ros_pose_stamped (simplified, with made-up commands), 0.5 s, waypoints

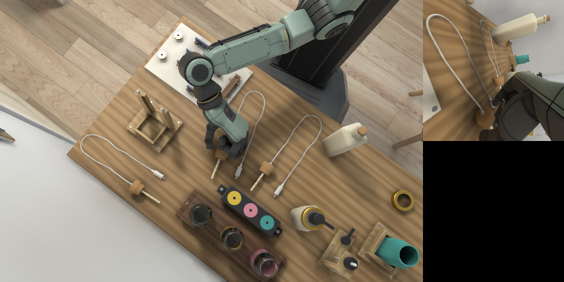R 503 -120 43, 59 6 -81, -10 99 0, 36, tips 20 18 149, 20 94 150, 8 53 89, -13 48 80. Camera 669 -71 1032, -17 -9 -98, -46 89 0
pose: {position: {x: 0.5028, y: -0.1197, z: 0.0426}, orientation: {x: -0.048, y: 0.950, z: 0.016, w: 0.309}}
gripper: {position: 0.0361}
thumb: {thumb_x: 0.0199, thumb_y: 0.0179, thumb_z: 0.1488}
index: {index_x: 0.0200, index_y: 0.0935, index_z: 0.1501}
middle: {middle_x: 0.0078, middle_y: 0.0526, middle_z: 0.0894}
ring: {ring_x: -0.0135, ring_y: 0.0482, ring_z: 0.0795}

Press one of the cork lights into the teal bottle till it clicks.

pose: {position: {x: 0.5028, y: -0.1197, z: 0.0265}, orientation: {x: -0.048, y: 0.950, z: 0.015, w: 0.309}}
gripper: {position: 0.0246}
thumb: {thumb_x: 0.0197, thumb_y: 0.0254, thumb_z: 0.1488}
index: {index_x: 0.0201, index_y: 0.0841, index_z: 0.1502}
middle: {middle_x: 0.0078, middle_y: 0.0525, middle_z: 0.0888}
ring: {ring_x: -0.0142, ring_y: 0.0482, ring_z: 0.0797}
